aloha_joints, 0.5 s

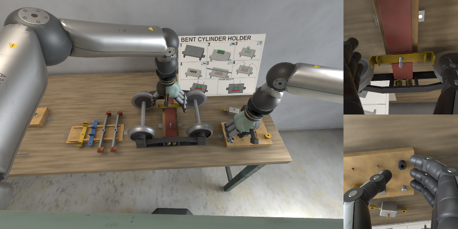R joints 90 54 -107 113 -71 -5 54, 462 -260 73, 0 6 -100, -7 100 6, 28, tips 0 -24 145, 23 22 146, 0 22 146, -23 22 146. L joints 98 8 -113 77 -67 9 64, 592 22 110, 6 -3 -100, 11 99 -2, 126, tips 0 73 145, 23 -71 146, 0 -71 146, -23 -71 147. Torso joints 810. Base. Head 1 54. Camera 130 0 676, 58 1 -81, 2 -100 0
[1.705, 0.142, -1.977, 1.346, -1.171, 0.164, 1.119, 1.00, 0.000, 0.073, 0.145, 0.023, -0.071, 0.146, 0.000, -0.071, 0.146, -0.023, -0.071, 0.147, 1.565, 0.939, -1.863, 1.964, -1.241, -0.088, 0.938, 0.22, 0.000, -0.024, 0.145, 0.023, 0.022, 0.146, 0.000, 0.022, 0.146, -0.023, 0.022, 0.146, 0.810, 0.000, 0.000, 0.000, 0.022, 0.944]

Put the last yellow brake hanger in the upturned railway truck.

[1.844, 0.363, -1.997, 1.592, -1.190, 0.214, 0.829, 1.00, 0.000, 0.076, 0.145, 0.023, -0.073, 0.146, 0.000, -0.073, 0.146, -0.023, -0.074, 0.147, 1.566, 0.938, -1.862, 1.965, -1.242, -0.087, 0.940, 0.23, 0.000, -0.025, 0.145, 0.023, 0.023, 0.146, 0.000, 0.023, 0.146, -0.023, 0.023, 0.146, 0.809, 0.000, 0.000, 0.000, 0.023, 0.943]
